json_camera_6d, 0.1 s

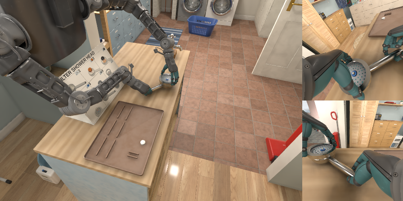R -21 -56 1168, 30 34 89, 81 41 -43, 10, tips 17 30 124, 15 65 125, 6 45 63, -10 43 56. L 109 -147 1208, -18 71 68, -54 -65 54, 96, tips 17 14 122, 23 -108 123, 4 -108 125, -12 -102 122. Base. Camera 784, 0 -72 -69
{"right": {"position": [-0.021, -0.056, 1.168], "rotation": [0.510, -0.846, 0.157, 0.807, 0.408, -0.426], "gripper": 0.010, "thumb": [0.017, 0.030, 0.124], "index": [0.015, 0.065, 0.125], "middle": [0.006, 0.045, 0.063], "ring": [-0.010, 0.043, 0.056]}, "left": {"position": [0.109, -0.147, 1.208], "rotation": [-0.823, 0.267, -0.502, -0.539, -0.647, 0.539], "gripper": 0.096, "thumb": [0.017, 0.014, 0.122], "index": [0.023, -0.108, 0.123], "middle": [0.004, -0.108, 0.125], "ring": [-0.012, -0.102, 0.122]}, "base": [0.000, 0.000, 0.000]}

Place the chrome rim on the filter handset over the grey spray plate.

{"right": {"position": [-0.022, -0.056, 1.167], "rotation": [0.508, -0.847, 0.158, 0.809, 0.407, -0.424], "gripper": 0.000, "thumb": [0.014, 0.043, 0.120], "index": [0.017, 0.049, 0.120], "middle": [0.006, 0.045, 0.063], "ring": [-0.010, 0.043, 0.056]}, "left": {"position": [0.101, -0.141, 1.204], "rotation": [-0.992, -0.111, -0.056, 0.038, -0.704, 0.710], "gripper": 0.091, "thumb": [0.011, 0.002, 0.123], "index": [0.020, -0.093, 0.127], "middle": [0.005, -0.098, 0.126], "ring": [-0.011, -0.100, 0.123]}, "base": [0.000, 0.000, 0.000]}
